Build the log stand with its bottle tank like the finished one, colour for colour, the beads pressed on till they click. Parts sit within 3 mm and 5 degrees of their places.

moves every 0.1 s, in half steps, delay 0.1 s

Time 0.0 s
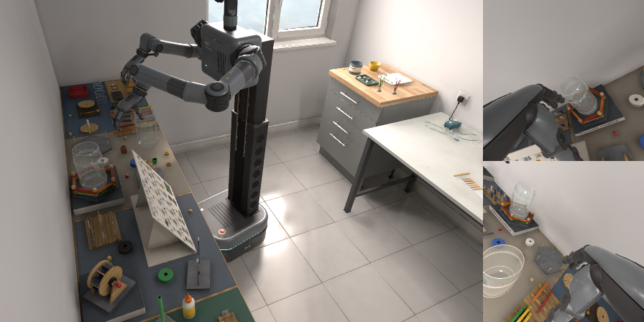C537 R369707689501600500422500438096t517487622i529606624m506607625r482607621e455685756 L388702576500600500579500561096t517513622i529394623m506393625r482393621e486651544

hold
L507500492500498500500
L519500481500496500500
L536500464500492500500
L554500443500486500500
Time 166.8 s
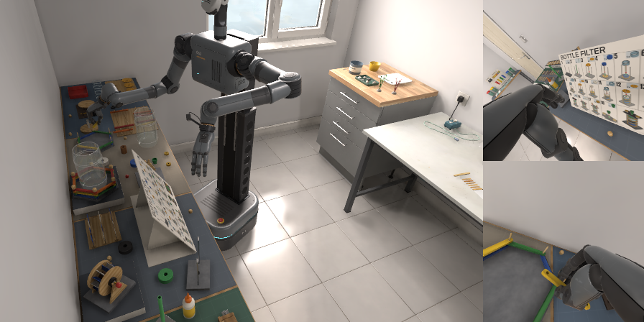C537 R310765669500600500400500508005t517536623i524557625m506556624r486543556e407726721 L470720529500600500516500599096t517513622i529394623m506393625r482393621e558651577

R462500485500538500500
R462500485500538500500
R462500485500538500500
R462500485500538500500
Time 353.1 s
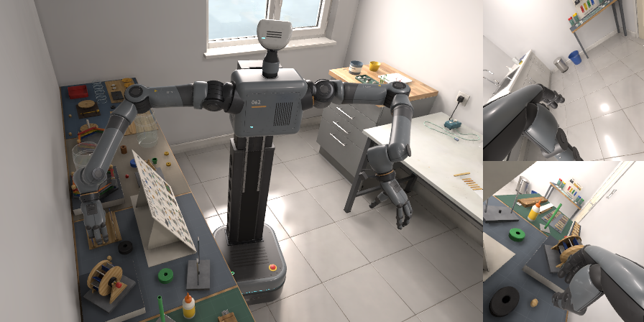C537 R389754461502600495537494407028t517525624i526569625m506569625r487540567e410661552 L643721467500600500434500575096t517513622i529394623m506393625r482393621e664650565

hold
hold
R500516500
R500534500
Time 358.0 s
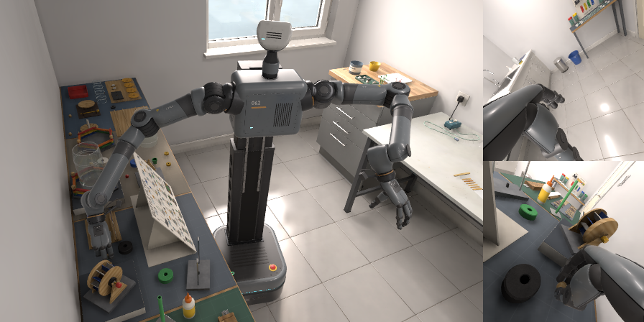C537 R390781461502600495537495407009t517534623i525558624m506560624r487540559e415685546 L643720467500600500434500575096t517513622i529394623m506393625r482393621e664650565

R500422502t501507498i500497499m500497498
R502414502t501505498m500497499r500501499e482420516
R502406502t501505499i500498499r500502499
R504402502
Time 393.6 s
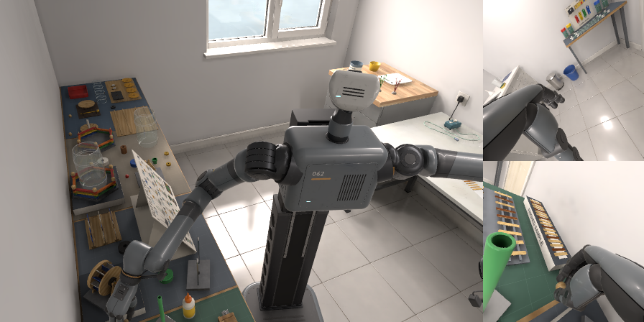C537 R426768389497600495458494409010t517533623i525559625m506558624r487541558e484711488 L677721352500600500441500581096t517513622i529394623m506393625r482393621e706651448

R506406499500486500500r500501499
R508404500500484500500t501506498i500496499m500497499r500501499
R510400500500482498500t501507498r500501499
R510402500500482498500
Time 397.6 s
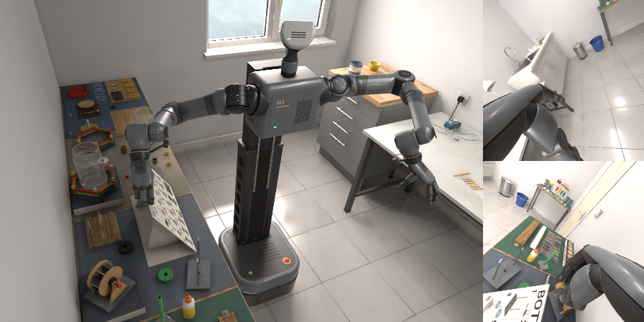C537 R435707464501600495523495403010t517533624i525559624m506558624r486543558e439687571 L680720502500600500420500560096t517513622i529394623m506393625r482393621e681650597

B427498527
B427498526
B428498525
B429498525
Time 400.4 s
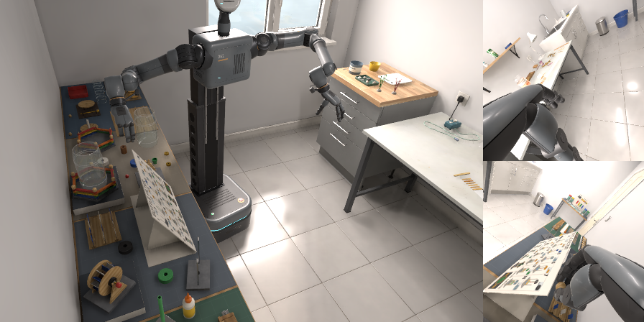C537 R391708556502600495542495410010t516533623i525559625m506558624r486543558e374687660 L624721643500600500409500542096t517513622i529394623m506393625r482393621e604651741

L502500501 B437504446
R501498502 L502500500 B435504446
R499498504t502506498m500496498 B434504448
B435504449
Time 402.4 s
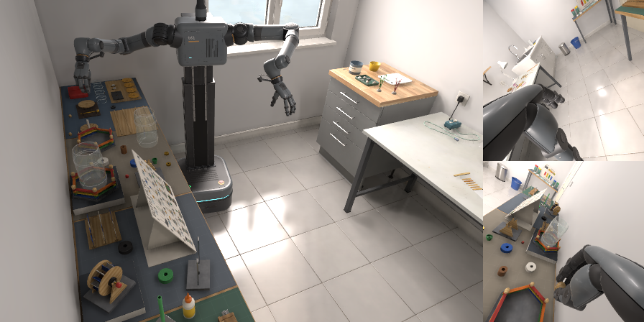C537 R316707655500600495507495400009t517533623i525559625m506558624r486543558e336687763 L564720654500600500430500572096t517513622i529394623m506393625r482393621e579651754

R509500513500498500500 B500500500
R522500529
R539500550500494500500
R552504565500492500500e547540547
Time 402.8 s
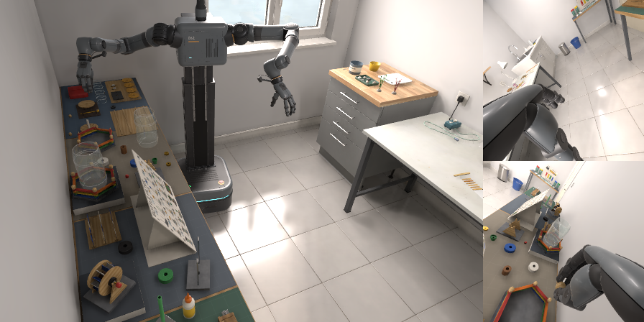C537 R319707659500600494508494401009t517533623i525559625m506558624r486543558e338687766 L564720654500600500430500572096t517513622i529394623m506393625r482393621e579651754

R548520561500494498500e555548543
R537538546500494498500t499507498
R522552525t499506498r500500499
R507554510
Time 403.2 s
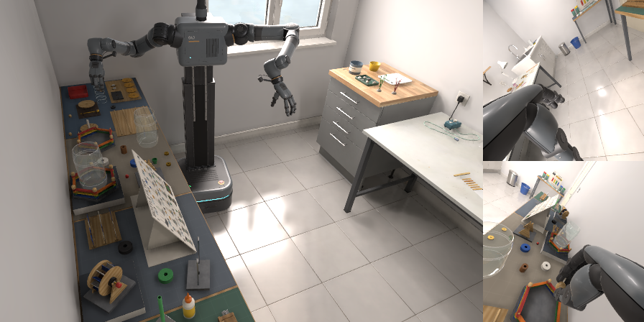C537 R329713671500600494513494401009t517533623i525559625m506558624r486543558e348695776 L565720654500600500430500572096t517513622i529394623m506393625r482393621e579650754

R500554502502500500500
R500554500r500499501
R500552500
R500550500
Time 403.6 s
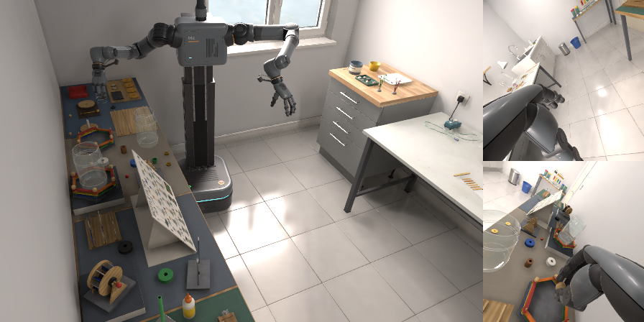C537 R329725671501600494514494401009t516533623i525559625m506558624r487542558e353698778 L564720654500600500430500572096t517513622i529394623m506393625r482393621e579651754

R500550500
R500552500
R500552500
R500552500
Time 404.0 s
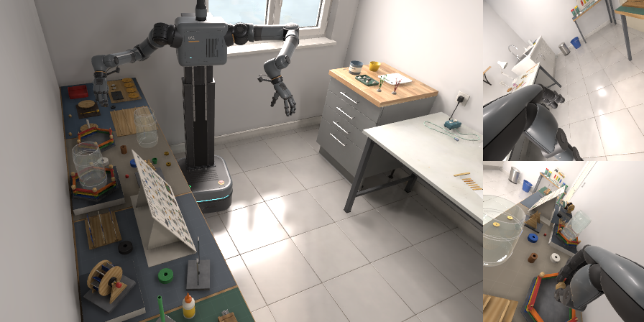C537 R329736671501600494514494401009t516533623i525559625m506558624r487542558e356701779 L564720654500600500430500572096t517513622i529394623m506393625r482393621e579651754

R500552500
R500550502t501506499
R500552502
R498550500
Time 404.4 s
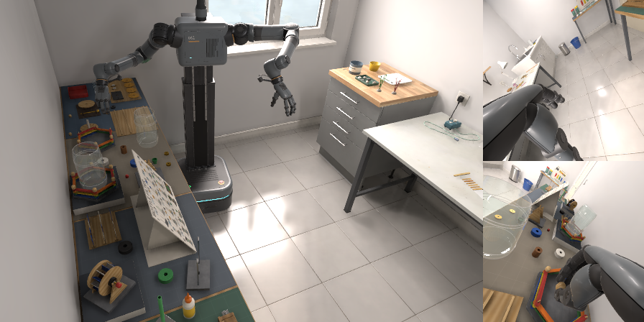C537 R329747672501600494513494401010t516532623i525559625m506558624r487542558e359704779 L564720654500600500430500572096t517513622i529394623m506393625r482393621e579651754

R500552500
R500552500
R500550500
R500550500
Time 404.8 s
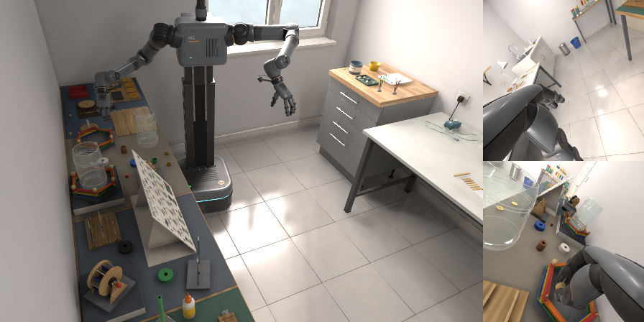C537 R329759672501600494513494401009t516532624i525559625m506558624r487542558e361706777 L564720654500600500430500572096t517513622i529394623m506393625r482393621e579651754

R500542500
R500534500
R500518500
hold
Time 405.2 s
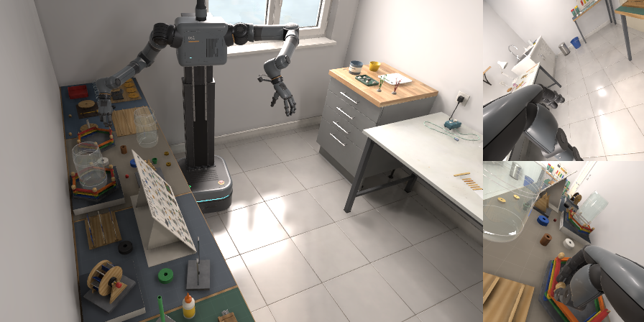C537 R329767671501600494513494401009t516532624i525559625m506558624r487542558e362709776 L564720654500600500430500572096t517513622i529394623m506393625r482393621e579651754

hold
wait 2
R498502500
R498506500
R500508500
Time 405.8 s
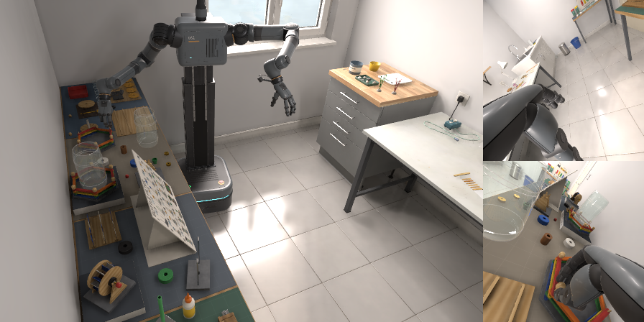C537 R329767671501600494513494401009t516532624i525559625m506558624r487542558e363709776 L564720654500600500430500572096t517513622i529394623m506393625r482393621e579651754

R500508500
R500508500
R500508500
R500510500
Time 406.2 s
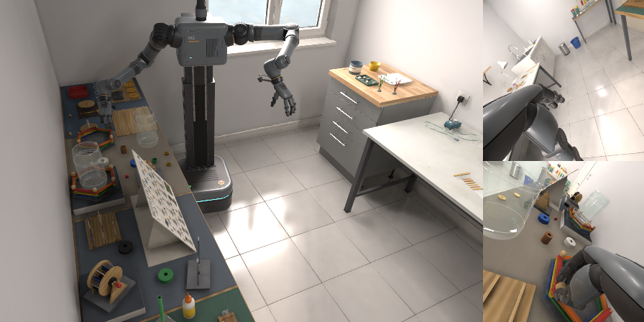C537 R329769671501600494513494401009t516533624i525559625m506558624r487542558e363709775 L564720654500600500430500572096t517513622i529394623m506393625r482393621e579651754

R500510500
R500506500
R500500500t502507498
Rr500501499
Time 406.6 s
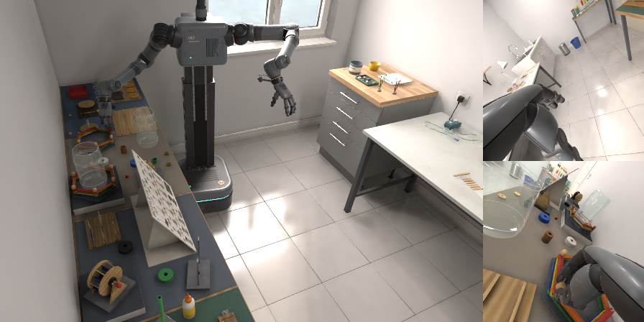C537 R329770671501600494513494401009t516533624i525559625m506558624r487542558e363710775 L564720655500600500430500572096t517513622i529394623m506393625r482393621e579650754

Ri500496498
hold
hold
hold
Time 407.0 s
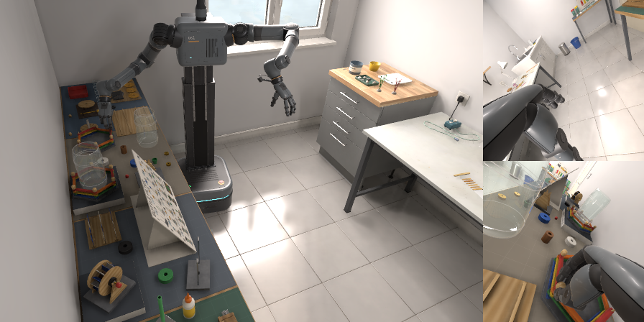C537 R329770671501600494513494401009t517533623i525559624m506558624r486543557e363710775 L564720654500600500430500572096t517513622i529394623m506393625r482393621e579651754

Rt501506498i500497499
R500500502t500502500i500499500m500499500
Rt500499500i500501500m500501500
Rt500499500i500501500m500501500
Rt500498500i500502500m500502500
R500500500t500498500i500502500m500502500
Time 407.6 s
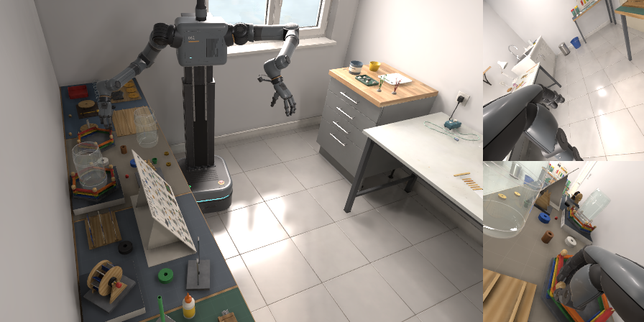C537 R329770671501600494513494401012t517532624i525560625m506559625r486543557e363710775 L564720654500600500430500572096t517513622i529394623m506393625r482393621e579651754

Rt500496500i500505500m500505500
Rt500497500m500507500r500498504
Rm500505500r500499505
Rm500502500r500499505
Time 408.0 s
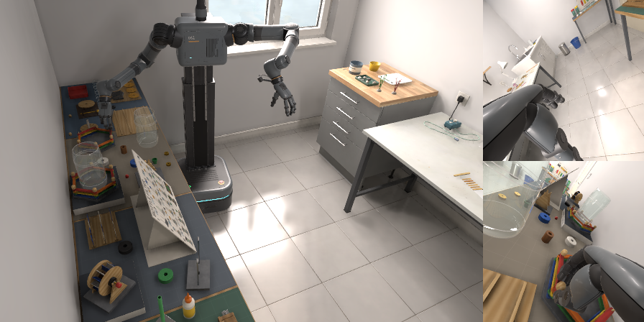C537 R329770671501600494513494401020t517528624i525565625m506564625r487542558e363710775 L564720654500600500430500572096t517513622i529394623m506393625r482393621e579651754

Rr500499505
Rr500499504
Rr500499503
hold
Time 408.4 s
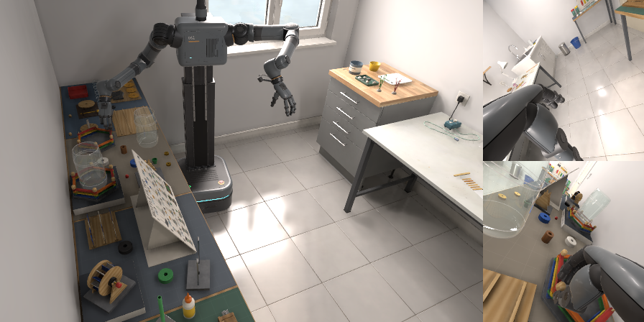C537 R329770671501600494513494401022t517528624i525566625m506566625r487540565e363710775 L564720654500600500430500572096t517513622i529394623m506393625r482393621e579651754

Rr500500501
hold
R500492500
R500484500
R500478500
R502478500
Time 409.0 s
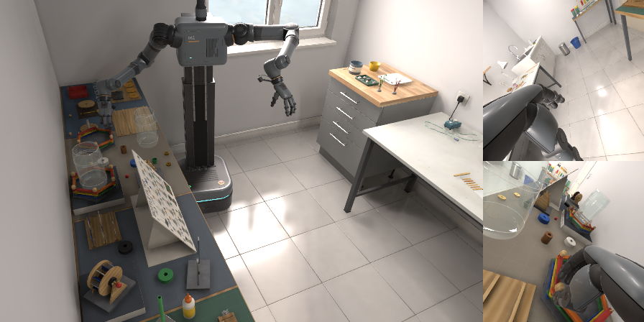C537 R329769671501600494513494401022t517528624i525566625m506566625r487540567e363709775 L564720654500600500430500572096t517513622i529394623m506393625r482393621e579651754

R502486500
R500494500
hold
hold
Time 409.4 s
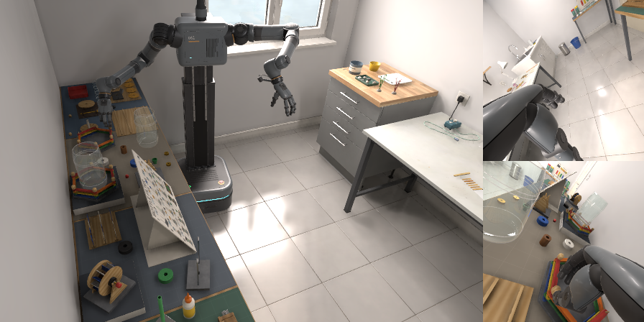C537 R329765671501600494513494401022t517528624i525566625m506566625r487540567e362708776 L564720654500600500430500572096t517513622i529394623m506393625r482393621e579651754

Rt500502500i500498500m500498500
Rt500505500i499495500m500495500
Ri499495500m500495500
Rt500504500i499494500m500495500
Rt500504500i499494500m500495500
